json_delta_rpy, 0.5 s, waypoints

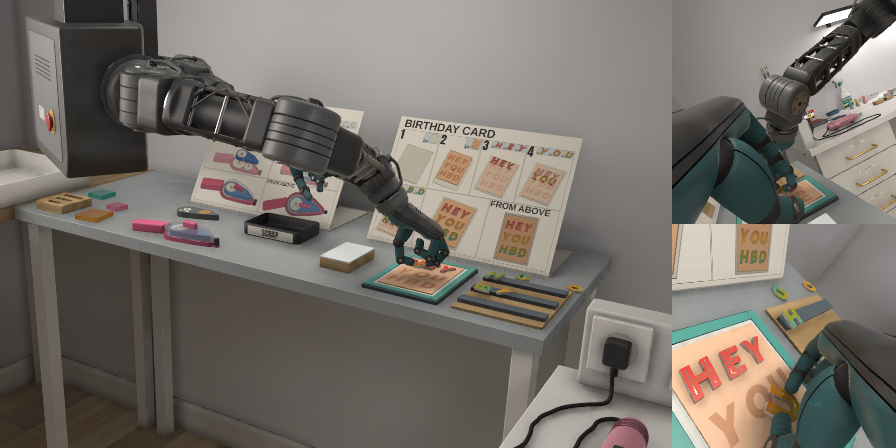R 524 -384 891, 0 0 -100, 81 -58 0, 11, tips 17 28 107, 18 64 108, 6 45 63, -10 43 56. L 411 -147 1002, -9 -67 -74, -25 73 -64, 12, tips 15 -28 125, 15 -66 126, 6 -44 74, -10 -40 66. Base. Camera -364 -1582 1435, 48 83 -30, 87 -49 3

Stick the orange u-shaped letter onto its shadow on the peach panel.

{"right": {"position": {"x": 27.8, "y": -17.2, "z": -10.8}, "rotation": {"roll": -0.1, "pitch": -0.2, "yaw": -31.5}, "grip": 0.00, "thumb": {"thumb_x": 0.0, "thumb_y": 4.8, "thumb_z": -2.2}, "index": {"index_x": 1.1, "index_y": -6.5, "index_z": -2.8}, "middle": {"middle_x": 0.0, "middle_y": 0.0, "middle_z": -0.1}, "ring": {"ring_x": 0.0, "ring_y": -0.4, "ring_z": 0.3}}, "left": {"position": {"x": 0.1, "y": 0.1, "z": 0.1}, "thumb": {"thumb_x": 0.1, "thumb_y": 0.0, "thumb_z": 0.0}, "index": {"index_x": -0.1, "index_y": 0.0, "index_z": 0.0}, "middle": {"middle_x": -0.1, "middle_y": 0.0, "middle_z": 0.2}, "ring": {"ring_x": 0.0, "ring_y": 0.0, "ring_z": 0.3}}}
